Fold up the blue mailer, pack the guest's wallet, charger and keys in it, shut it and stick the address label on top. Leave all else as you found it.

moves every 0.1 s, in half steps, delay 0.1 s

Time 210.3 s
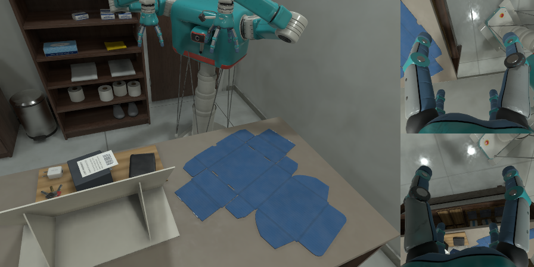C541 R447608545500600500584500445126t500427623i572500623m500572623r428500623e399580593 L527590500500600500416500554126t500573623i573500623m500427623r427500623e591569497

B481484487
L502498499 B489485483
B497485485
B504484499
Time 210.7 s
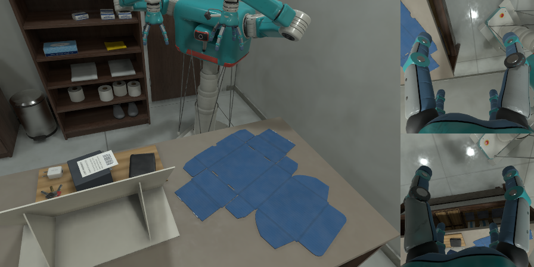C541 R450608550500600500583500445126t500427623i572500623m500572623r428500623e403580598 L530590505499600500416500555126t500573623i573500623m500427623r427500623e596569504

L497500497 B510484521
B515484543
R504496500 B519485562
L503496503 B523487574
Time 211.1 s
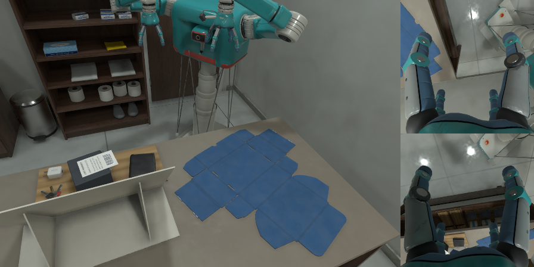C541 R446608545500600500584500446126t500427623i572500623m500572623r428500623e400580596 L527590500500600500416500554126t500573623i573500623m500427623r427500623e592569499

R502498499 B529490583
R500500496 L501500497 B533492590
B536495598
R503498501 L503498501 B539498602
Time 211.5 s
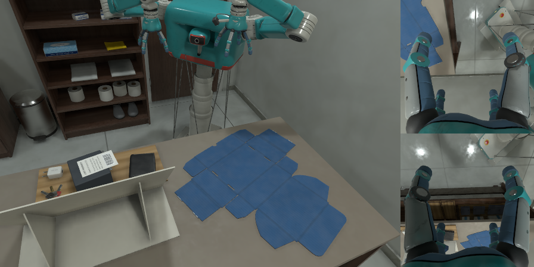C541 R452608523500600500592500460126t500427623i572500623m500572623r428500623e398580568 L540590493500600500408500540126t500573623i573500623m500427623r427500623e602569502

B543502603
R501498497500498500500 B545506600
R501498497 B546508597
B547511585
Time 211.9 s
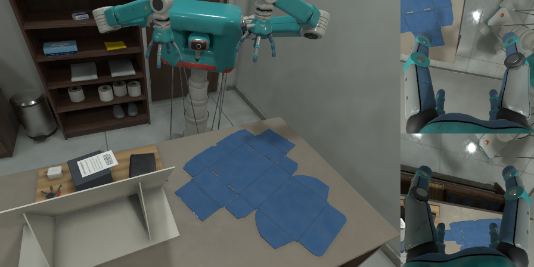C541 R471608493500600500599500488126t500427623i572500623m500572623r428500623e405580523 L563590488500600500401500512126t500573623i573500623m500427623r427500623e620569513

B548515569
B547516558
R498498501500502500500 B544518554
B541520551
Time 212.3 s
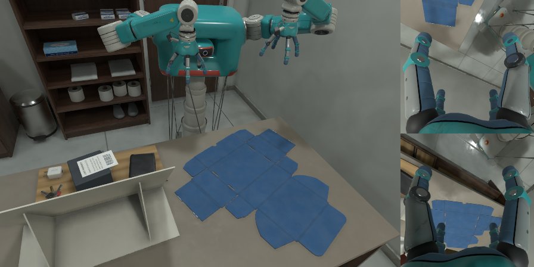C541 R496608466500600500599500515126t500427623i572500623m500572623r428500623e426580478 L586590486500600500401500486126t500573623i573500623m500427623r427500623e634569527

B537522544
L500498500 B533524537
R498498501 B528526530
B523527523
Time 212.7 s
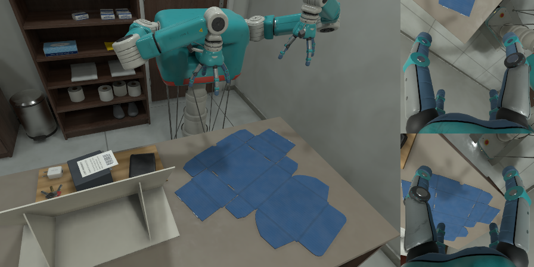C541 R517608450500600500595500533126t500427623i572500623m500572623r428500623e448580446 L602590486500600500406500467126t500573623i573500623m500427623r427500623e642569536

B518529515
B514531506
B509532497
L497496503 B504533489
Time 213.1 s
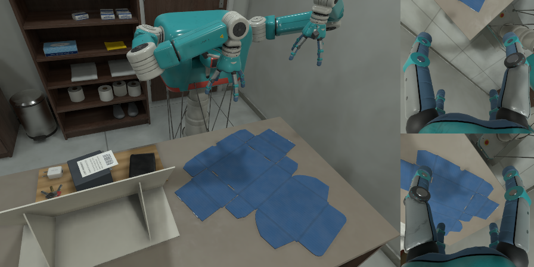C541 R530608442500600500591500542126t500427623i572500623m500572623r428500623e463580430 L611590487500600500409500458126t500573623i573500623m500427623r427500623e646569542

R495496504
L496496502
hold
R503498503
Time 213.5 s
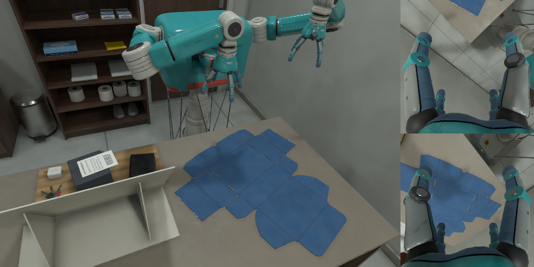C541 R526608442500600500592500539126t500427623i572500623m500572623r428500623e459580431 L609590483500600500408500461126t500573623i573500623m500427623r427500623e646569537

hold
hold
hold
hold
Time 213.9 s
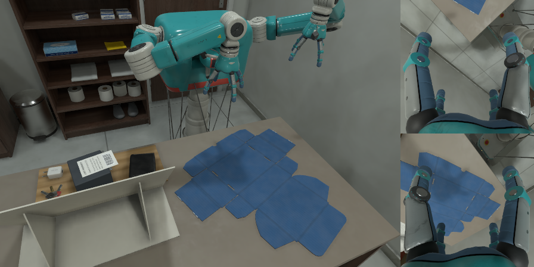C541 R528608442500600500592500540126t500427623i572500623m500572623r428500623e461580430 L609590485500600500408500460126t500573623i573500623m500427623r427500623e646569539

hold
R499498498 B500500500
R500502489497500499500e491490500 L499506494497500499500e499496503
R501508478492500497500e481480502 L499516483e499492503
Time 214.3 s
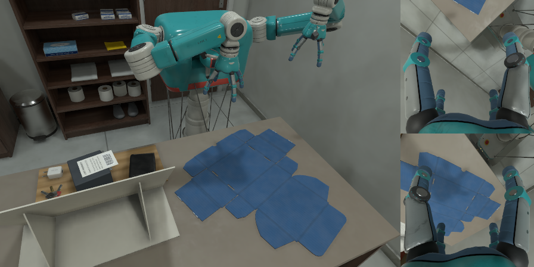C541 R528608442500600500592500540126t500427623i572500623m500572623r428500623e461580430 L610590485500600500409500460126t500573623i573500623m500427623r427500623e646569539

R501518452486502493500e470468502 L499530463495500498500e496490495
R503528431481500491500e466466502 L501544447491500495500e494498485
R503534416476500491500e470486500 L502554438489502494500
R505534411474500490500e479510496 L500558435488502497500
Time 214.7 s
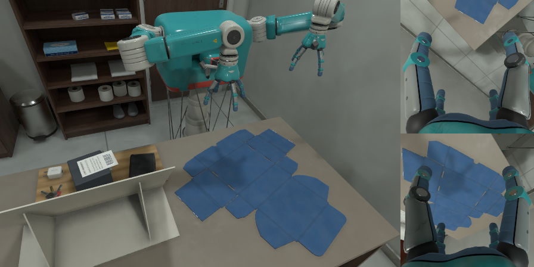C541 R528613430505599489592500540126t500427623i572500623m500572623r428500623e456575430 L610598476503600495408500460126t500573623i573500623m500427623r427500623e645567538

R504536409476502489500e478522494 L502560434488500497500
R504536409475502487500e484526494 L502560434487500495500
R504536409474500490500e486538493 L500558435487502495500
R505536411474500490500 L500558435487502495500
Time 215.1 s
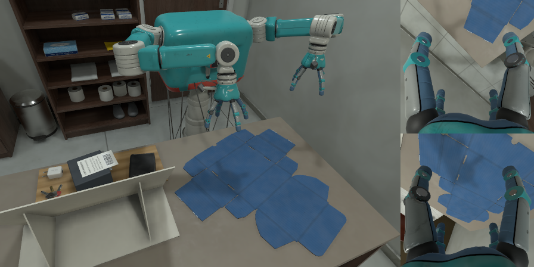C541 R530622409512595470592500539126t500427623i572500623m500572623r428500623e451578429 L611612461506599486408500460126t500573623i573500623m500427623r427500623e644573530

R505538411473502488500 L501558432487500495500
R504536409473502488500 L501560432487500495500
R502536410474500490500 L501560432487500495500
R503536411474500490500 L502558434489500494500
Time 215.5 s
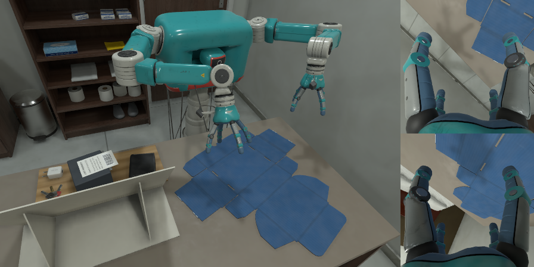C541 R531630389519586453592500539126t500427623i572500623m500572623r428500623e450586428 L611625445509597478408500461126t500573623i573500623m500427623r427500623e641580522

R505538411473500488500 L502558434489502494500
R505538411475502487500 L500558435488502497500
R505536411476502489500 L500558435488500497500
R505536411474500490500e520534502 L503558436487500495500
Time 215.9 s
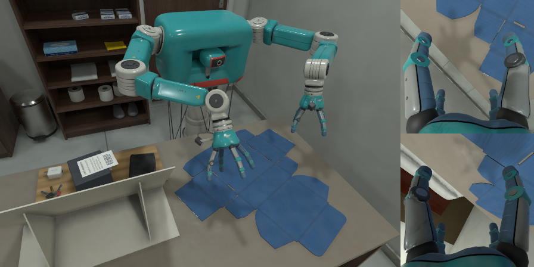C541 R532639368525574438592500538126t500427623i572500623m500572623r428500623e450594428 L612638430512595470408500461126t500573623i573500623m500427623r427500623e636588513

R505536415474500490500 L501554436487500495500
R503532422478502490500 L500550444489500496500
R503520442483502492500 L500536459492502497500
R504512463489500494500 L501522473494502496500
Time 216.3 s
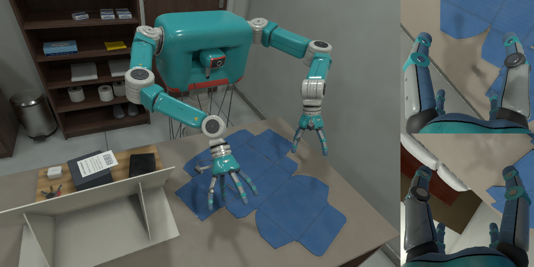C541 R533646350530561426593500538126t500427623i572500623m500572623r428500623e456602429 L612650417515592463408500461126t500573623i573500623m500427623r427500623e630596506

R503504486494500496500 L500508489
R501498497 L499500498
hold
hold
